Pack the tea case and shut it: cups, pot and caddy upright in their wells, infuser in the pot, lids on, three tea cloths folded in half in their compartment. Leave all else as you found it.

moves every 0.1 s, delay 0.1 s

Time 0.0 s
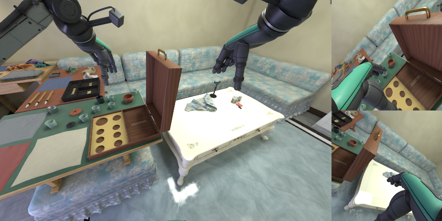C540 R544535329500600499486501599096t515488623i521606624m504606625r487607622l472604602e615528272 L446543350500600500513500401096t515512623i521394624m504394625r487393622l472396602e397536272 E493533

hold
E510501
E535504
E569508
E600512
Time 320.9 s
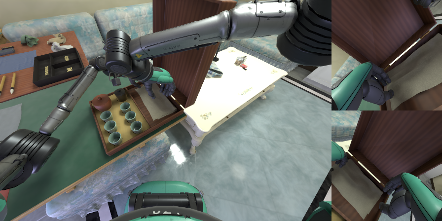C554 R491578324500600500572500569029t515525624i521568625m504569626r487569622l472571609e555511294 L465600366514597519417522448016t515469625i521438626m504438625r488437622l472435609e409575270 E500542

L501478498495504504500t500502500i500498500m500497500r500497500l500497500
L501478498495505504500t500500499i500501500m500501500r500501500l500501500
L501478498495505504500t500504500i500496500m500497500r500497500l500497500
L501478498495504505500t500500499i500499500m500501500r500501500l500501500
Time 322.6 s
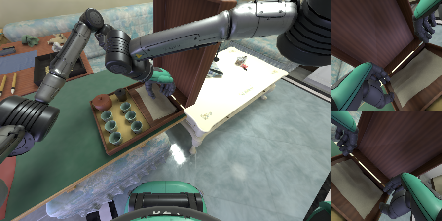C554 R490578324500600500572500569029t515525624i521568625m504569626r487569622l472571609e554511293 L465577363500600500408500460028t515475624i521432626m504432625r488431622l472429609e413559283 E500542

B485530528
B481536534
B479541539
B477543542
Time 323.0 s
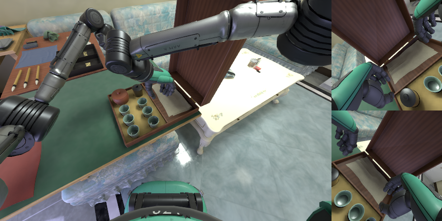C554 R491578324500600500572500569029t515525624i521568625m504569626r487569622l472571609e555511293 L465578363500600500408500460028t515475624i521432626m504432625r488431622l472429609e414559283 E500542

B476544543
B476544542
B478542540
B480538537
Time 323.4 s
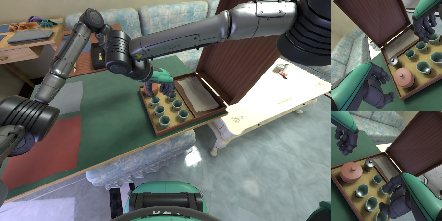C554 R491578324500600500572500569029t515525624i521568625m504569626r487569622l472571609e555511294 L465577363500600500408500460028t515475624i521432626m504432625r488431622l472429609e414559284 E500542

B483532531
B487525524
B492517516
B496509508
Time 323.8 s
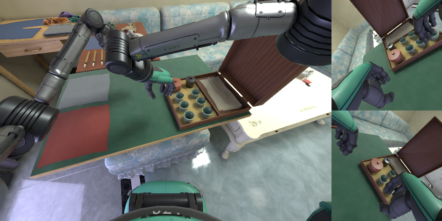C554 R491578325500600500572500569029t515525624i521568625m504569626r487569622l472571609e556511294 L465577363501600501408501460028t515475624i521432626m504432625r488431622l472429609e415559284 E500542

B499505504
B499510507
B497520513
B495531519
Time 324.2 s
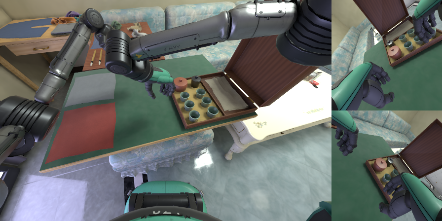C554 R490578324500600500572500569029t515525624i521568625m504569626r487569622l472571609e553511294 L465577363500600500408500460028t515475624i521432626m504432625r488431622l472429609e412559283 E500542

B494540524
B493546528
B492550531
B491552533
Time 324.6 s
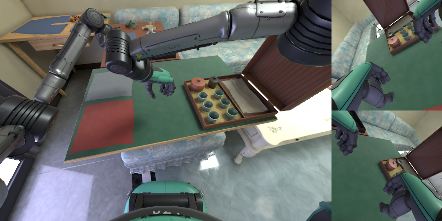C554 R491578324500600500572500569029t515525624i521568625m504569626r487569622l472571609e551511294 L465577363500600500408500460028t515475624i521432626m504432625r488431622l472429609e410559282 E500542

B491554534
B491553534
B492550532
B493545529
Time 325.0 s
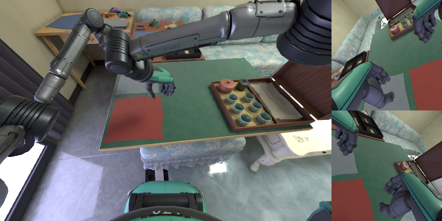C554 R491578324500600500572500569029t515525624i521568625m504569626r487569622l472571609e555511294 L465577363500600500408500460028t515475624i521432626m504432625r488431622l472429609e414559284 E500542

B494539525
B495532520
B497523514
B498512508
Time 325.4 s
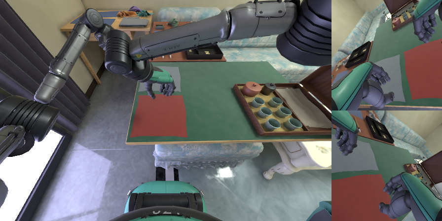C554 R491578324500600500572500569029t515525624i521568625m504569626r487569622l472571609e555511294 L465578363501600500408501460028t515475624i521432626m504432625r488431622l472429609e414559284 E500542

hold
hold
hold
hold
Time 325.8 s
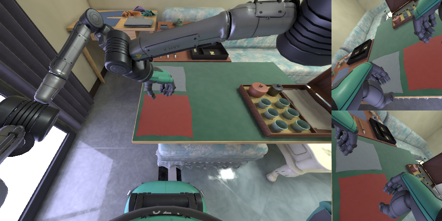C554 R491578324500600500572500569029t515525624i521568625m504569626r487569622l472571609e555511294 L465577363500600500408500460028t515475624i521432626m504432625r488431622l472429609e414559284 E500542

hold
hold
hold
hold
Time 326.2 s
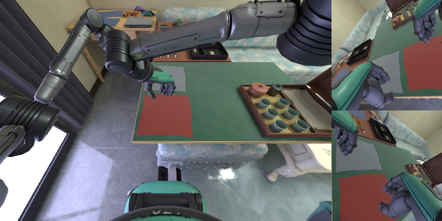C554 R491578324500600500572500569029t515525624i521568625m504569626r487569622l472571609e555511294 L465578363500600500408500460028t515475624i521432626m504432625r488431622l472429609e414559284 E500542

R507501499500496500500t500495500i500506500m500505500r500505500l500506500 L501501495500496500500t500505500i500495500m500495500r500495500l500495500
R513503498500491500500t500489500i500511500m500511500r500511500l500511500 L501503490500491500500t500510500i500489500m500489500r500489500l500489500
R516504497500489500500t500484500i500516500m500515500r500516500l500516500 L501504487500489500500t500515500i500485500m500485500r500486500l501486500
R516504498500489500500t500482500i500517500m500517500r500517500l501513500 L502504487500489500500t500518500i500483500m500483500r500485500l501486500
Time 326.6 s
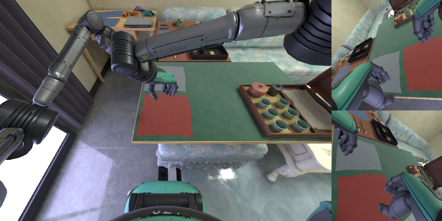C554 R493578324500600500568500574038t515521624i521573625m504574626r487574622l472576609e559510293 L465578361500600500411500454037t515479624i521427626m504427625r488426622l472424609e412561281 E500542

R516504499500489500500t500482500i500518500m500517500r500518500l501512498 L502504487500489500500t500518500i500482500m500483500r500482500l501487498
R516504499500488500500t500482500i500517500m500518500r500515499l500511496 L502504487500488500500t500518500i500482500m500482500r500482500l500487496
R516504499500488500500t500484499i500516499m500517500r500513500l500513495 L502504486500488500500t500517499i500486500m500483500r500485500l500489495
R515504499500489500500t500490498r500509500 L503504486500489500500i500490498r500491500
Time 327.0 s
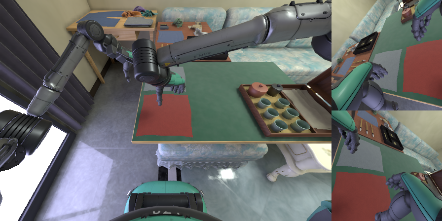C554 R500580324500600500554500584083t515498625i521596626m504595626r487596622l473593607e569510292 L466580356500600500420500440081t515501624i521404626m504405626r487405622l473407608e407565276 E500542

R515504500500489500500m500505499r500507500 L503504486500489500500r500493500l499492496
R515505500500489500500l499503498 L503505486499489500500
R515504501500489500500 L504504485499489500500
R514504501500489500500t500499500 L504504485500489500500
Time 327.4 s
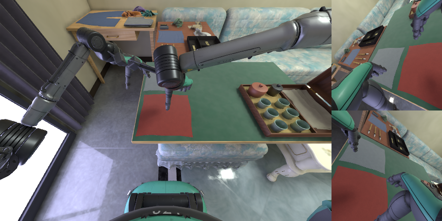C554 R507582324500600500539500592096t515489623i521606624m504606625r487606622l473603603e579510289 L467582350500600500432500427096t515512623i521396625m504394626r487393622l472397603e404568272 E500542

R514504501500489500500l500501500 L504504485500488500500
R513504501501489500500 L505505484500488500500
R512504501501489500500 L505504484500489500500
R512505501500488500500 L505504484500489500500
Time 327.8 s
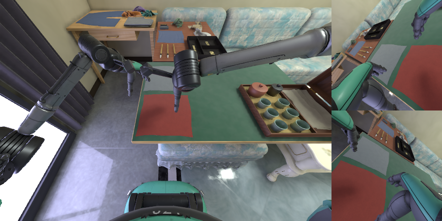C554 R512584324500600500525500597096t515487623i521606624m504606625r487606622l472605602e589511285 L469584344500600500444500417096t515512623i521396625m504394626r487393622l472395602e402571268 E500542

R511505503500488500500 L505505485500489500500
R510506503500489500500 L505506485500489500500
R509507503500489500500 L505506485499489500500
R508507503500490500500 L504507486499489500500
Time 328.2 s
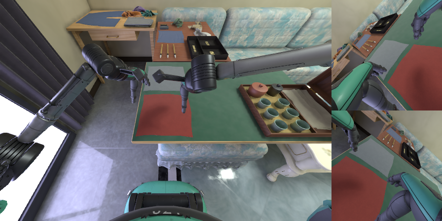C554 R517587326500600500506500600096t515488623i521606624m504606625r487606622l472604602e596513281 L471587337500600501460501408096t515512623i521396625m504394626r487393622l472395602e401573265 E500542

R507509501500492500500 L505510487500492500500
R506512499500494500500 L505512489500494500500
R505514499500495500500 L504514490499495500500
R504515499500495500500 L504514492500495500500
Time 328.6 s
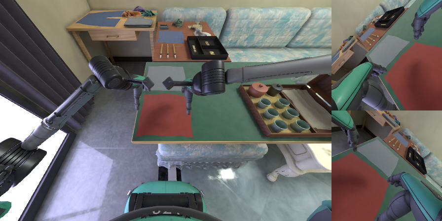C554 R520591326500600500493500600096t515488623i521606624m504606625r487606622l472604602e601516278 L473591331500600500472500404096t515512623i521396625m504394626r487393622l472395602e402576262 E500542

R504515500500495500500 L503515492500496500500
R503514500500496500500e503505499 L502514492500496500500
R502514500500496500500e501503500 L501514493500496501500e499503495
R501512500501496500500 L501512494500496500500e499502496
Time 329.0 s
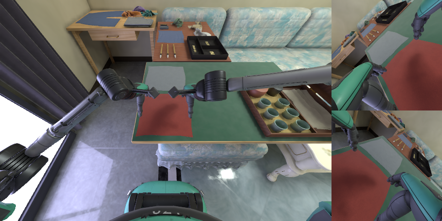C554 R522597326500600500486500599096t515488623i521606624m504606625r487606622l472604602e603519277 L475597328500600500479500402096t515512623i521396625m504394626r487393622l472395602e402579259 E500542

R501507499 L501507496
hold
R500499500 L500499500
hold
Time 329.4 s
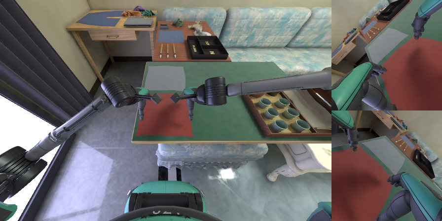C554 R522601326500600500483500598096t515488623i521606624m504606625r487606622l472604602e603520277 L475601326500600500482500402096t515512623i521396625m504394626r487393622l472395602e402580258 E500542

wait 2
R500503499t500505501i500495501m500495500r500496500l500497502 L500503501t500496502i500503501m500504500r500505500l500504502
R499507499i500494502m500498500 L500507502t500491502i500502501m500501500
R499510499t500501500i500497501m500498500r500499500l500499501 L500510502t500496501m500501500r500501500l500501500
R500510499t500501500m500498500r500499500l500499501 L500510503501500500500t500498501i500499500r500501500l501500500
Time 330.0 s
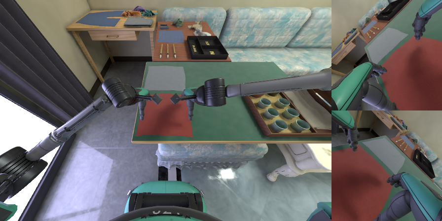C554 R522602326500600501483499598096t515491624i521602625m504603625r487603622l472602604e603520277 L475602327500600500482500402096t515509624i521398625m504396626r487397622l472399604e402580258 E500542

R500509499501500500500 L499509502t500495502i500502501m500502500
R500509498 L499509501t500488502i500505501m500504500l500501501
R500508499 L500508501t500487502i500507502m500504500
R500506500 L500506501t500506499i500498500m500501500l500499499
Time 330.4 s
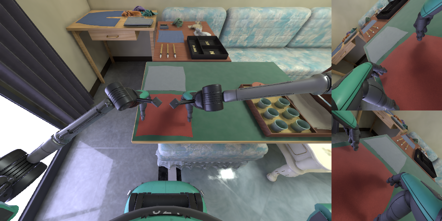C554 R522606325500600501483499598094t515492624i521601625m504601625r487602622l472601604e602523278 L475606328500600501482501402088t515502626i521400626m504398626r487398622l472398604e402581256 E500542

R500505500 L500505500t501509499l500501500
R500506499 L500505500
R500506499 L500506500t500505499l499499499
R500505500 L500505500t500503499
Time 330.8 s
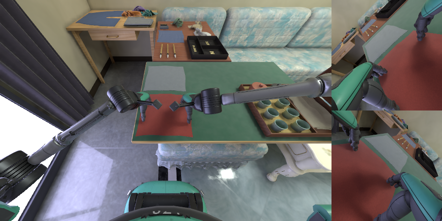C554 R522609325500600501483499598094t515493624i521602625m504601625r487602622l472601604e602524279 L475609328500600501482501402089t515504625i521401626m504399626r487398622l473401605e402581256 E500542

L500503499
hold
Lt500499500i500496499r500501500l500497499
L500500500t500494502i500499500m500502500r500505500l499500500
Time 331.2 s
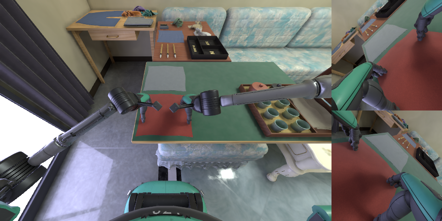C554 R522610325500600501483499598094t515493624i521602625m504601625r487602622l472601604e602525279 L475610328500600501482501402093t515507624i521401626m504399626r487398622l473403606e402582255 E500542

Lt500492502i500501500m500503500
R500500500 Lt500493502m500502500l500501501
R500501500 L500501500t500495501r500502500
Lt500498500i500499500
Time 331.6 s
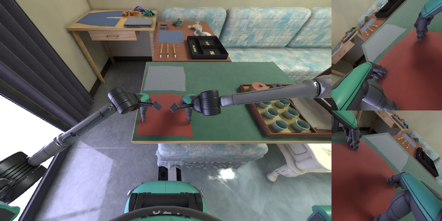C554 R522610325500600501483499598094t515493624i521602625m504601625r487602622l472601604e602525279 L475610328500600501482501402088t515504625i521401626m504401625r488402622l472402606e402582255 E500542

Lt500499500i500498500
Lt500499500l500499500
Lt500499500i500499500
Lt500500499
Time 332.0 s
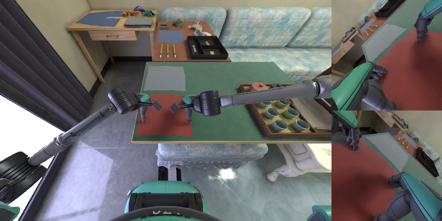C554 R522611325500600501483499598094t515493624i521602625m504601625r487602622l472601604e602525279 L475610328500600501482501402089t515505625i521400626m504401625r488403622l472404607e402582255 E500542

hold
Rt499500500 Lr500501500
L500500500t500499501i500501500m500501500r500502500l500501501
Lt500498501l500502501
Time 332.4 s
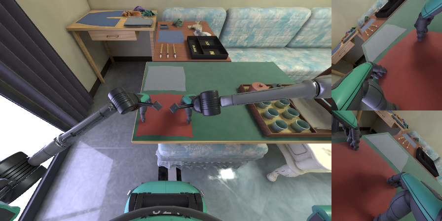C554 R522611325500600501483499598094t515492624i521602625m504601625r487602622l472601604e602525279 L475610328500600501482501402091t515505624i521399626m504401625r488404622l472403606e402582255 E500542

hold
hold
Rt500507501i500495500m500494500r500495500l500498501 Lt500495500i500502500m500502500
Lt500491501i500504501m500503500
Rm500494500 Lt500491501
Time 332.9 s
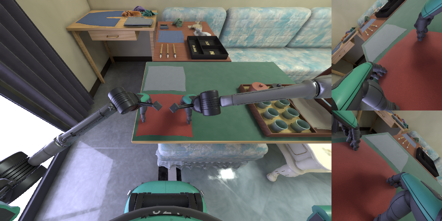C554 R522611325500600501483499598092t515493624i521600626m504600625r487601622l472601604e602525279 L475610328500600501482501402088t515504625i521400626m504402625r488405622l472405607e402582255 E500542

Rt500505500i500496500m500495500r500495500 Lt500492501i500503500m500503500r500501500
Rt500504500i500496500m500495500l500499501 Li500502500r500502500l500501500
R500501500t500504500i500496500m500495500r500495500 Lt500494500
Rt500505500i500496500m500495500r500495500l500498501 Li500501500m500502500r500502500
